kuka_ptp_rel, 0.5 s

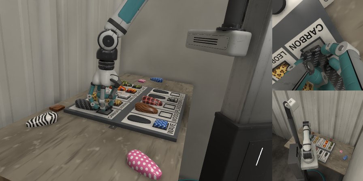R joints -88 60 88 0 32 33, 79 578 43, 0 0 -100, 57 82 0, 45, tips 0 28 101, 22 -8 147, 20 24 147, -19 26 147, -34 -9 150. Torso joints 866. Base. Camera -587 659 330, 91 -28 -31, -26 -96 9

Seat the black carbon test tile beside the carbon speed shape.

PTP_REL {A1 -0.77, A2 0.71, A3 -0.75, A4 -0.05, A5 0.14, A6 -5.66}
GRIP(44.0)
